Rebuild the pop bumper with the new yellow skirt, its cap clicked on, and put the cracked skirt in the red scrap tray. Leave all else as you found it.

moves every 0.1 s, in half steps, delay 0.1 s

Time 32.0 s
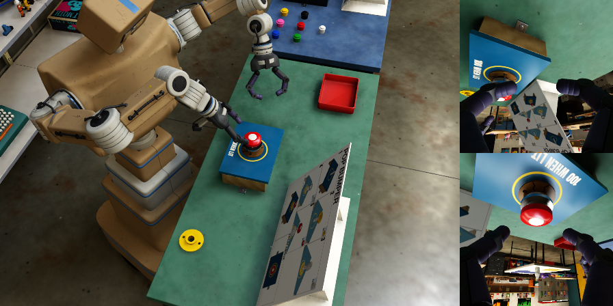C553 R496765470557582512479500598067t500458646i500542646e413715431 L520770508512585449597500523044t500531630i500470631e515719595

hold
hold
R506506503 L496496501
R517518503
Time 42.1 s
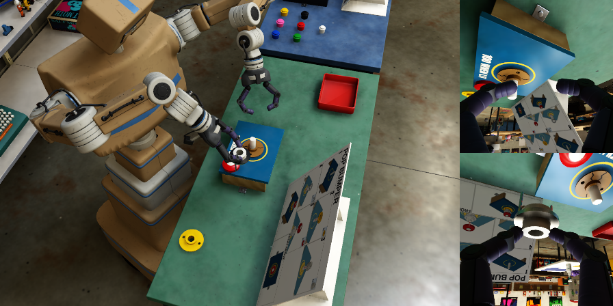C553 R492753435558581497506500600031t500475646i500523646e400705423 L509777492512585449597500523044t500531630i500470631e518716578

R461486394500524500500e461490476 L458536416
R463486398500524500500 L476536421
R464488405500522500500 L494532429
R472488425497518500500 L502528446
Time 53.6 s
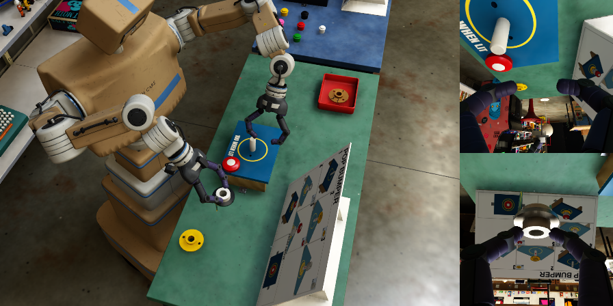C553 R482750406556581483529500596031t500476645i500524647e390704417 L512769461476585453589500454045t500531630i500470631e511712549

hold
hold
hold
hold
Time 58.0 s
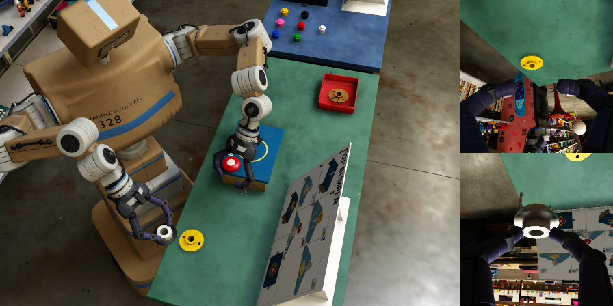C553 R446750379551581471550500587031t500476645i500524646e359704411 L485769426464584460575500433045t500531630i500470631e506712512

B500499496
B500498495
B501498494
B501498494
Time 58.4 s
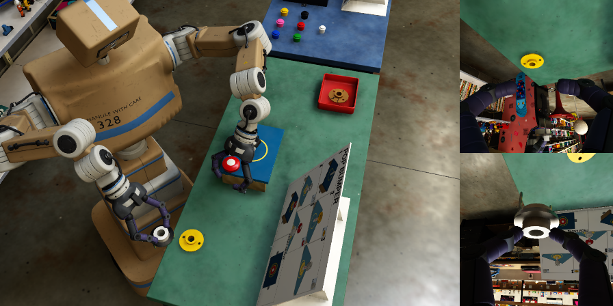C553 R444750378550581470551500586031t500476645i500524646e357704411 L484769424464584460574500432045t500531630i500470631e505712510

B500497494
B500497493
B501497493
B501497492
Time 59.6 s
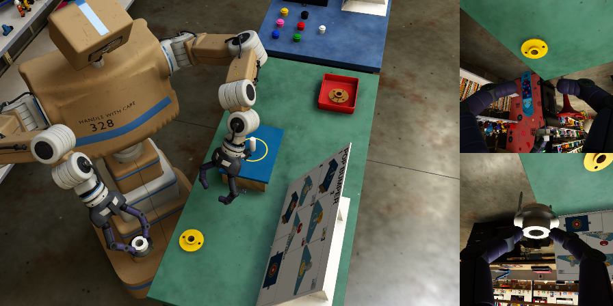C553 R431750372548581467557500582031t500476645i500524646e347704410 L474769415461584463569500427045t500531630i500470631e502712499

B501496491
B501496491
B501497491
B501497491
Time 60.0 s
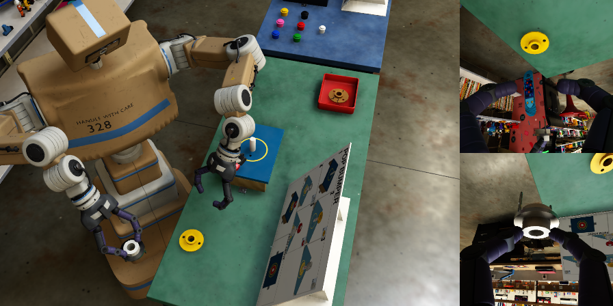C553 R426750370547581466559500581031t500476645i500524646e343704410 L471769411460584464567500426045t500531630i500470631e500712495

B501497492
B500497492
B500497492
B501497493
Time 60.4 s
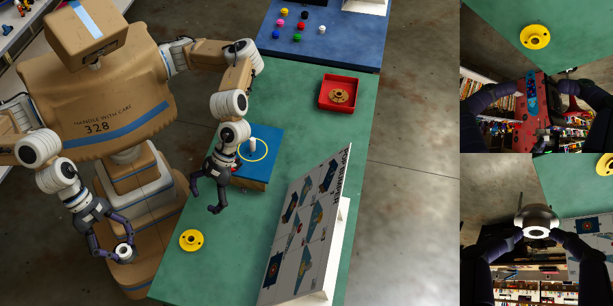C553 R421750368546581465561500579031t500476645i500524646e340704411 L467769408459584465565500424045t500531630i500470631e499712491

B501497493
B501497493
B500498494
B500498495
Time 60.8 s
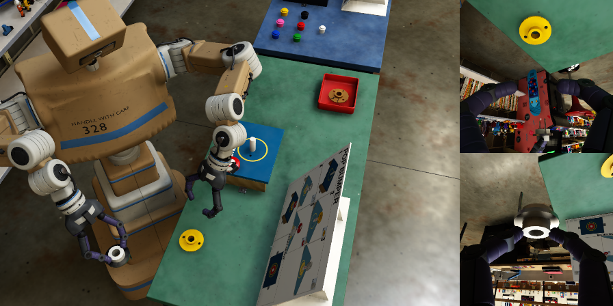C553 R418750366546581464562500578031t500476645i500524646e337704411 L464769406458584466563500423045t500531630i500470631e497712488

B501498495
B501498495
B500499496
B500499497
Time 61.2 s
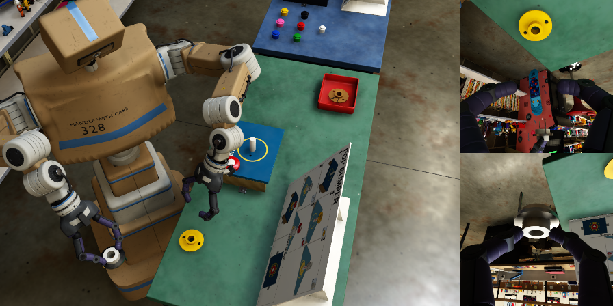C553 R415750365545581463564500577031t500476645i500524646e335704411 L462769404458584466562500422045t500531630i500470631e496712485

R500496506 B500499497
hold
B500499499
hold
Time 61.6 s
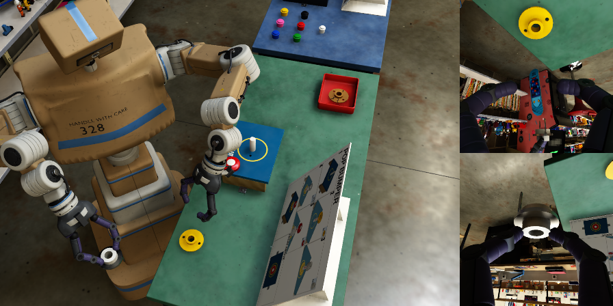C553 R414750365545581463564500577031t500476645i500524646e334704411 L461769404458584467562500421045t500531630i500470631e496712484

hold
hold
L498500504
L496510501
L496524498
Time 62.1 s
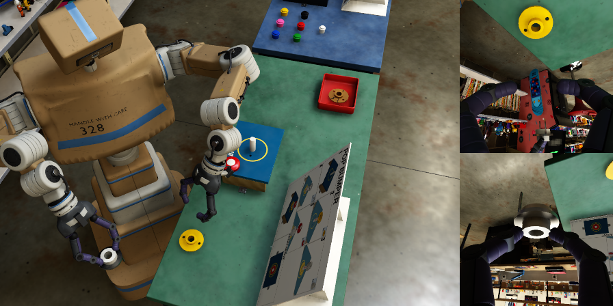C553 R413750365545581463564500577031t500476645i500524646e333704411 L461769403458584467562500421045t500531630i500470631e496712484

L490550495
L488572492
L485590490500502500500
L483600488
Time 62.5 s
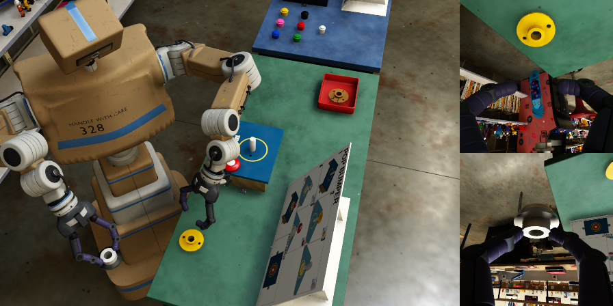C553 R413750365545581463564500577031t500476645i500524646e333704411 L459780402457584467561500421045t500531630i500470631e497718482

L485596490
L488584492
L492560497
L496536501499500499500
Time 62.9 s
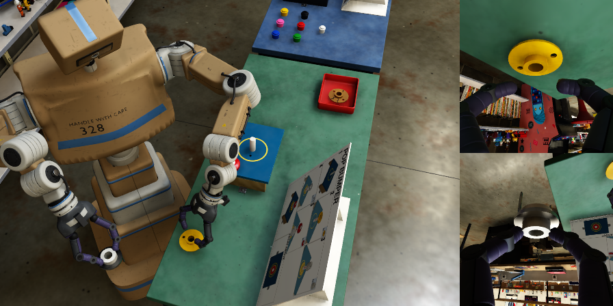C553 R414750365545581463564500577031t500476645i500524646e333704411 L456800399457584468561500420045t500531630i500470631e497730477

L499514501
L500502503
hold
Li500499500
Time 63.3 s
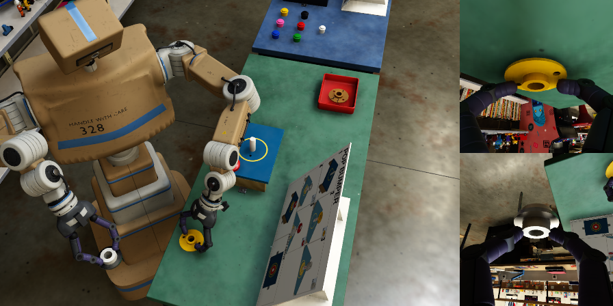C553 R413750365545581463564500577031t500476645i500524646e333704411 L456805399457584467560500420044t500531630i500470631e497733476

Lt500493500i500505500
hold
Li500505500
Lt500497500i500505500
Li500505500
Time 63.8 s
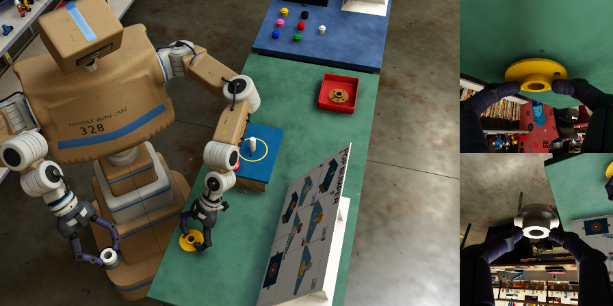C553 R413750365545581463564500577031t500476645i500524646e333704411 L456805399457584467561500420034t500525630i500474630e497733476

Lt500498500i500505500
Lt500502500i500501500
Lt500496497i500508496
Lt500490495i500516492
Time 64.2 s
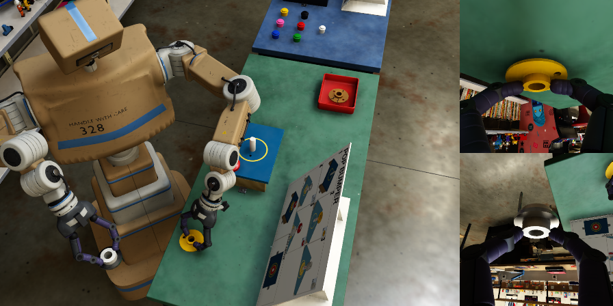C553 R413750365545581463564500577031t500476645i500524646e333704411 L456805399457584467561500420030t500524630i500478630e497733476

Lt500488495i500517491
Lt500493497i500510496
L497486503t500496498i500507498
L497470503
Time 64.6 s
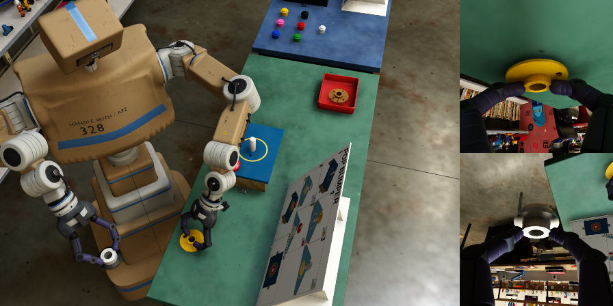C553 R413750365545581463564500577031t500476645i500524646e333704411 L456805399457584467561500420026t500523629i500480629e497733477

L500448503
L500428503t500492498i500510497
L498408504
L497398506500496500500
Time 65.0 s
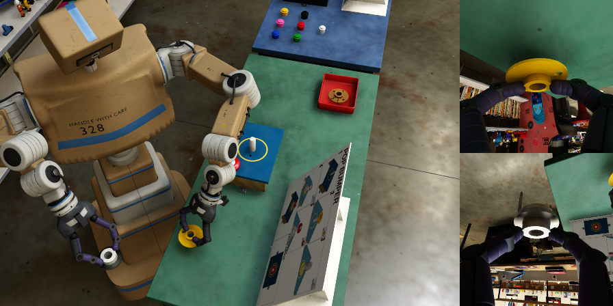C553 R413750365545581463564500577031t500476645i500524646e333704411 L456796399458584467561499420026t500523629i500480630e496728478

L498402513500482500500t500491496i500513494
L502414520500468500500t500490495i500515493e509454530
L506444527500458500500t500492496i500513494e517468533
L505472528501452501500t500490495i500515493
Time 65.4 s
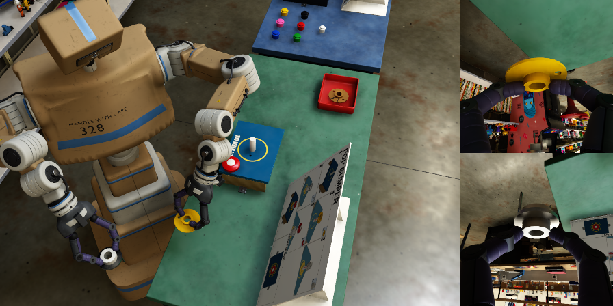C553 R413750365545581463564500577031t500476645i500524646e333704411 L456776401462584462570499429026t500522630i500480630e497717482

L505488528501450501500t500489494i500517491
L505492528500450500500t500487493i500519490
L503494530500450500500t500486492i500521488
L502494528500448500500t500485492i500522488
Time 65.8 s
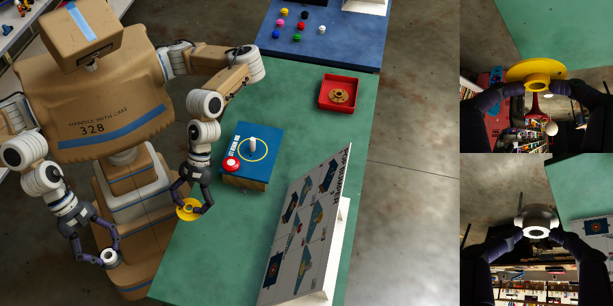C553 R414750365545581463564500577031t500476645i500524646e333704411 L458772406478584450591500458025t500522630i500480630e501714488

L503492527500450500500
L503492527500450500500e470466495
L503494527501448501500e459450497
L502492528501448501500e448442497
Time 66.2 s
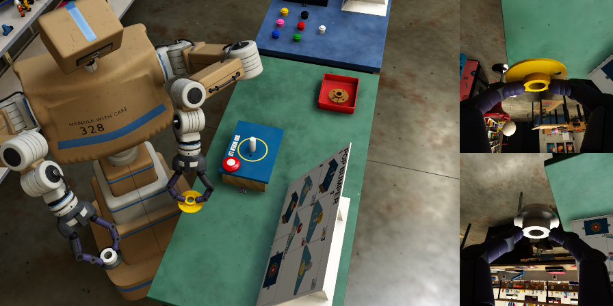C553 R414750365545581463564500577031t500476645i500524646e333704411 L460771412500584445600500500025t500522630i500480630e495706488

L502492526501452499500e445446497
L502494523501458499500e445454497
L502496517500470500500e458468498
L502496511500482500500e473480498
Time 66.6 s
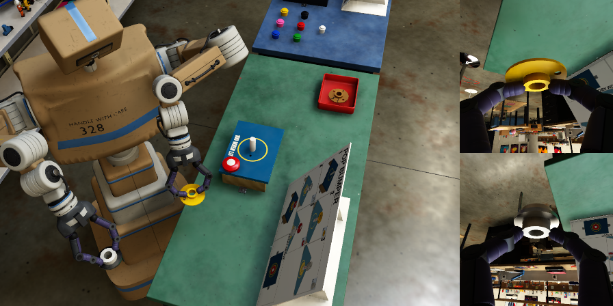C553 R413750365545581463564500577031t500476645i500524646e334704411 L461770417516584448596500529025t500522630i500480630e487698488

L501496507501492501500t500487492i500520489e486492497
Lt500491495i500515493
L500498503500500500500t500494497i500511496
hold
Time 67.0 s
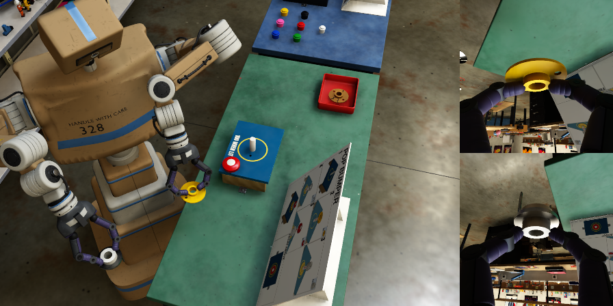C553 R413750365545581463564500577031t500476645i500524646e333704411 L461770418520584450593500538026t500522630i500480630e483695489

B500500501
B499503509
B498509523
B497515539
B496520553
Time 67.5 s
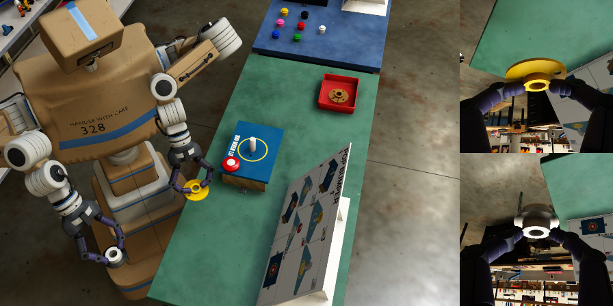C553 R418750366546581464562500579031t500476645i500524646e338704411 L465770421522584451591500541026t500522630i500480630e485695493

B495524564
B494526568
B493527570
B494525566
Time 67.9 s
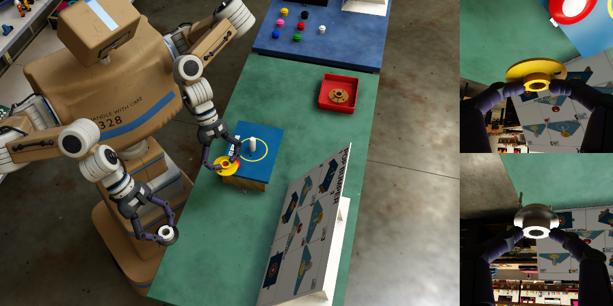C553 R451750382552581473547500588031t500476645i500524646e363704411 L487770444530584455583500556026t500522630i500480630e494695518

B495521556
B497516543
B498510528
hold
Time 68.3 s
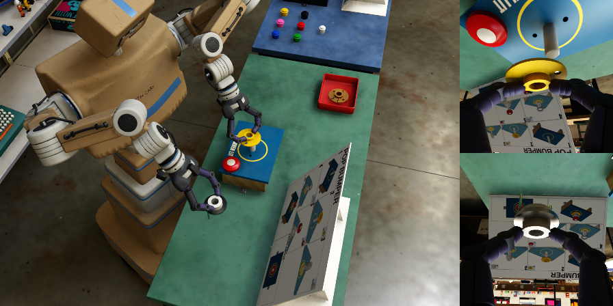C553 R479750401555581481532500595031t500476645i500524646e387704415 L504770468537584460572500569026t500522630i500480630e498695542

hold
hold
hold
hold
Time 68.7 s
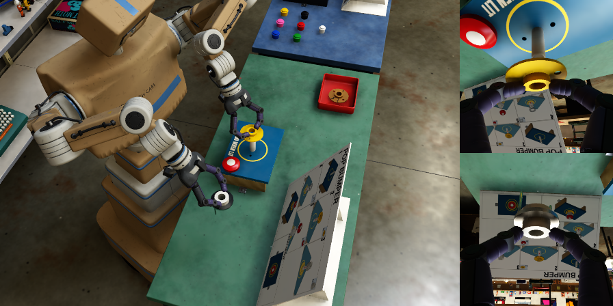C553 R481750403556581483530500595031t500476645i500524646e390704415 L505770470538584461571500570026t500522630i500480630e498695545

hold
hold
L499506501501498499500
Rt500511497i500482494 L500514503504494496500
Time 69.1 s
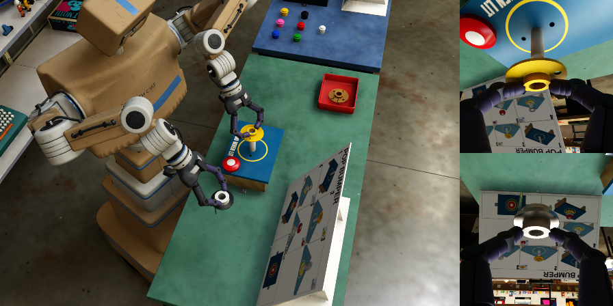C553 R481750403556581483530500595031t500476645i500524646e390704415 L505770471538584461571500570026t500522630i500480630e498695544

L498522504504492493500e481500471
L498526504504492493500e474496469
L498526504e484502477
L500522503501498499500
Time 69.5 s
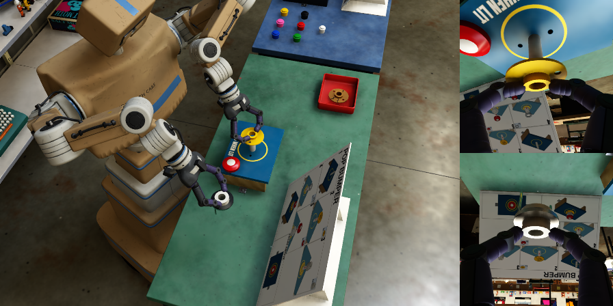C553 R481750403556581483530500595031t500475646i500523646e390704415 L505775471543584466568495574026t500522630i500480630e494694539

L500528503
L499534501
L499542501
L497542503
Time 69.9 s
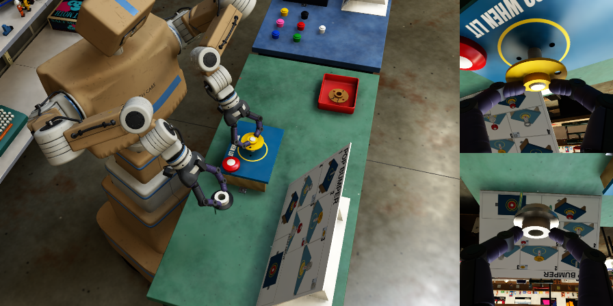C553 R481750403556581483530500595031t500475646i500523646e390704415 L505781471544584467567494574026t500522630i500480630e495697536

L497534503
L499520501
L499508501
hold
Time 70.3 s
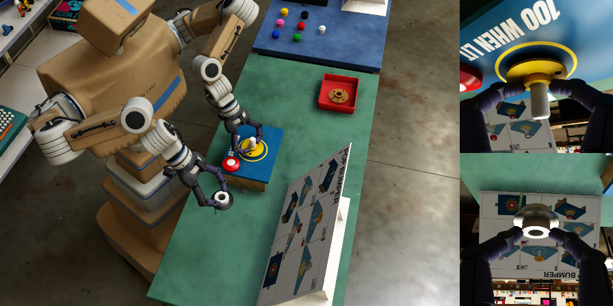C553 R481750403556581483530500595031t500475646i500523646e389704415 L505789471544584467567494574026t500523630i500480630e496701533

hold
Lt500496498i500505498
L500496503t500499500i500501500
L500494503t500502500i500498500
R498498504 L497492503t500504500i500496500
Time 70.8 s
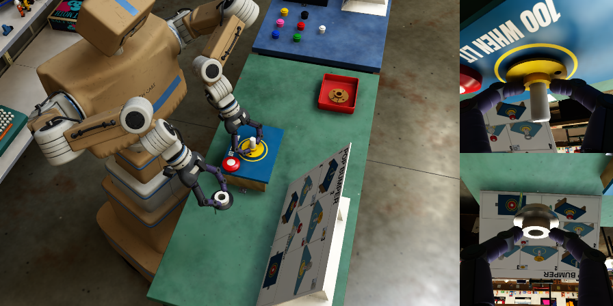C553 R481750403556581483530500595031t500475646i500523646e389704415 L505789471544584467567494574028t500523631i500479631e497701533

R502498514500498500500 L494486505t500509501i500490500
R506500527500494500500 L488478511t500507500i500491500
R514502550500488500500 L474466522t500503500i500494500
R521506573500484500500 L462458535500502500500t500500499i500498500
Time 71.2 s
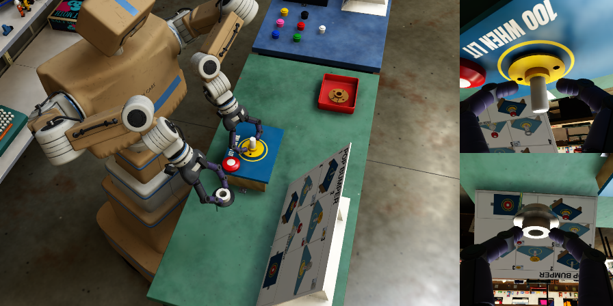C553 R482751407556581484527500596031t500475646i500523646e390704416 L504786472544584467567494574044t500531631i500470631e496700534

R526508590500482500500 L471458554500510500500e501464551
R529508599500480500500 L493462569500520503500
R533508603500478500500 L521470573501528504500
R533510603500476500500 L541478568501532504500
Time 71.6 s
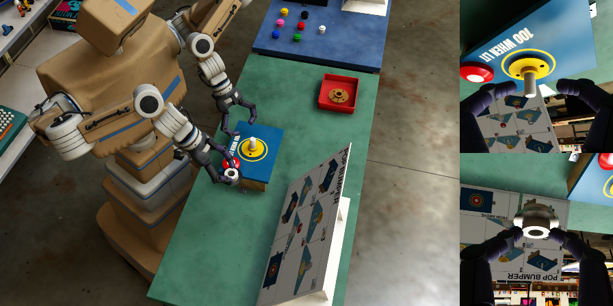C553 R488753426558581492514500599031t500475646i500523646e395704419 L500778484540584462574495567045t500531630i500470631e496693545

R532510602500476500500 L549484564501534504500
R530510597500478500500 L547484563500534503500
R529508599501478499500 L547482563500532503500
R529508599501478499500 L545482560500532503500e517556618
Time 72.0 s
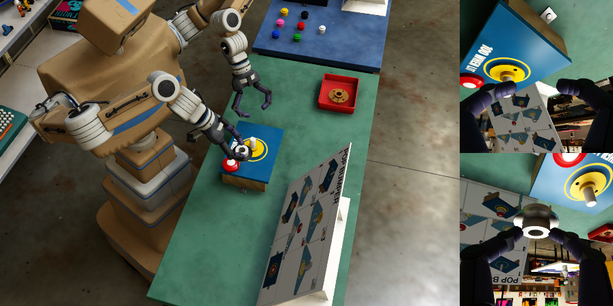C553 R497756450558581503495500600031t500475646i500523646e406705429 L511774499525585453590498544045t500531630i500470631e511704581

R529510596500478500500 L539486554500530503500
R528512592500478500500 L535486547501526501500
R519528570500484500500e528514536 L526490533501520501500
R508544541501492499500 L512492519500512500500
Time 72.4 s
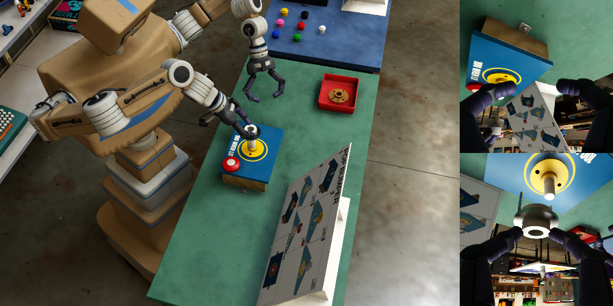C553 R503759468557582511481500598031t500475646i500523646e412706438 L519772508514585449596500527045t500531630i500470631e512712596

R502540517 L503494509
R498528507 L499496501
R496514504
hold
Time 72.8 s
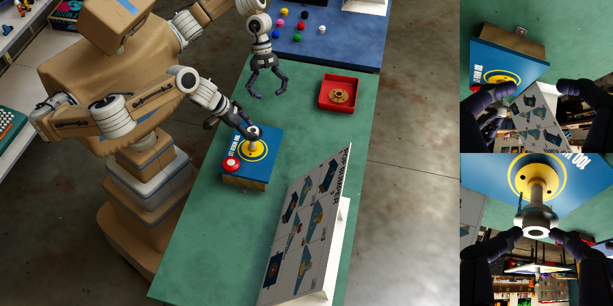C553 R504767472557581512479500598031t500475646i500523646e416711438 L520772510513585448597500523045t500531630i500470631e511715600

R497498500
hold
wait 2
R494496500 L496496498
R493496498
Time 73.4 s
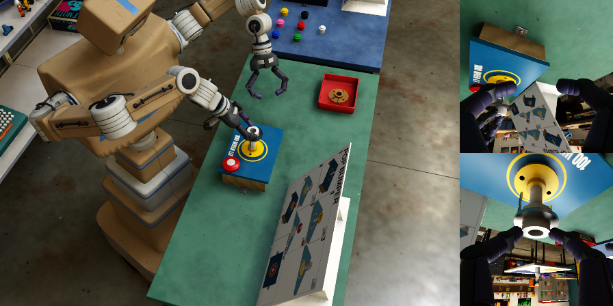C553 R504767472557581512479500598031t500475646i500523646e416711439 L520772510513585448597500523045t500531630i500470631e511715600

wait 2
L497496500
hold
R496500498
R496506498497504500500
R497512500
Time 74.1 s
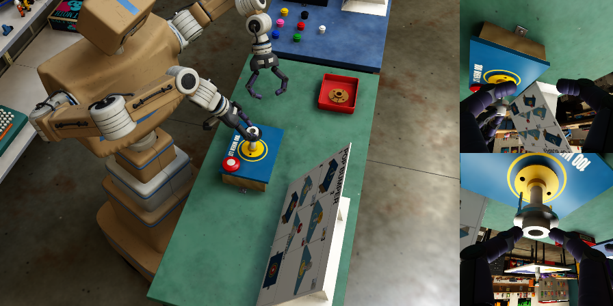C553 R504767472557581512479500598031t500475646i500523646e415711438 L520771510513585448597500523045t500531630i500470631e511714600

R497514500499502499500
R496518501
R494518500
R497518500
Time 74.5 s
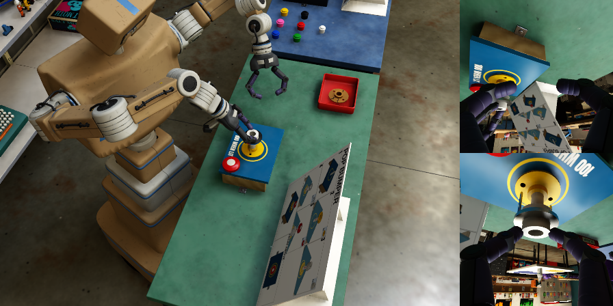C553 R504771472557581510481501598031t500475646i500523646e416713438 L520771510513585448597500523045t500531630i500470631e511714600

R497516500
R497516500
R497516500
R496516498
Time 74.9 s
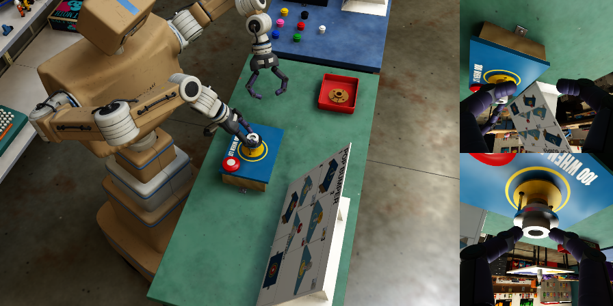C553 R504775472557581510481501598031t500475646i500523646e417715437 L520771510513585448597500523045t500531630i500470631e511714600

R494512500
R494506500
R497502500
hold
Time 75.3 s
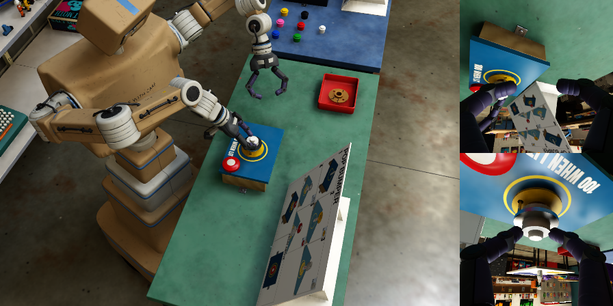C553 R503779472557581510481501598031t500475646i500523646e417717436 L520771510513585448597500523045t500531630i500470631e511714600

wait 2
Rt500506498i500491497
R496496501t500499500i500499500
R496494501t500498500i500502500
R494492500t500496500i500504500
R490488498t500490500i500511500
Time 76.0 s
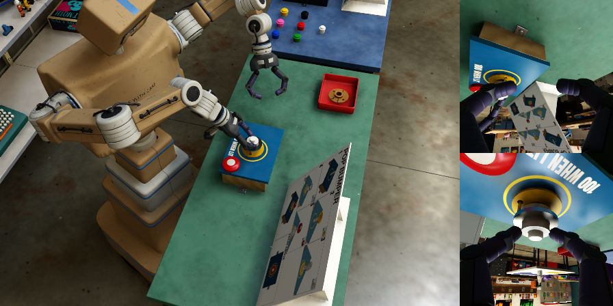C553 R504779472557581510481501598035t500473646i500524647e417717436 L520771510513585448597500523045t500531630i500470631e511714600

R482486495t500487500i500515500
R461486490500498500500
R443488482501494501500
R433498464503486500500
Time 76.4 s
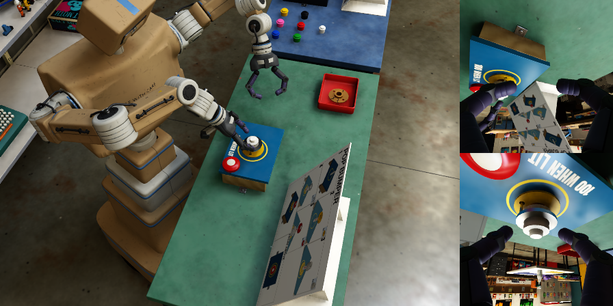C553 R500777471557581510480501598060t500461646i500538647e415715433 L520771510513585448597500523045t500531630i500470631e511714600

R434508447501480501500i500501500e442508423
R444514440501476501500
R458514446501478501500
R470510462501484501500
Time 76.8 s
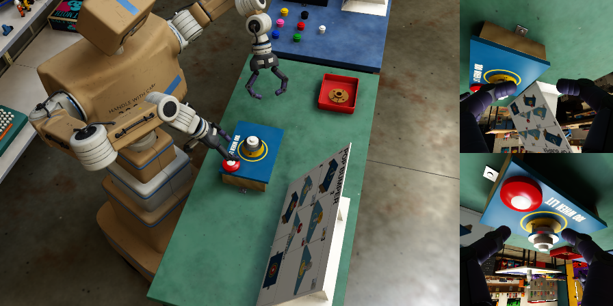C553 R487778461555581518468500595064t500459646i500540646e403717418 L520771510513585448597500523045t500531630i500470631e511714600

R480504475500490500500
R489502491500494500500
R494500497
hold
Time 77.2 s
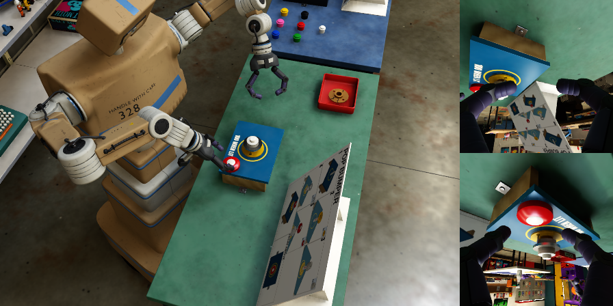C553 R483780456554581523460500592064t500459646i500540646e398719412 L520771510513585448597500523045t500531630i500470631e511715600

hold
R503504500
R508512503
R513524505499502501500
